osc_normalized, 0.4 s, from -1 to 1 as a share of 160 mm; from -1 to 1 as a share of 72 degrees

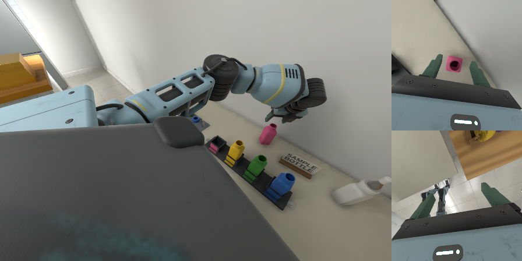R 352 -363 251, 0 -1 -100, 0 -100 1, 110. L 690 261 151, 26 33 -91, 78 -63 0, 66. Base. Head 58 47. Camera 132 68 561, 36 59 -73, 85 -52 0

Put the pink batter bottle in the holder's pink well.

[0.000, 0.000, 0.000, 0.000, 0.000, 0.000, -1.00, -0.005, -0.007, -0.350, 0.000, 0.000, 0.000, -0.19, 0.000, 0.000, 0.000, 0.000, 0.000]
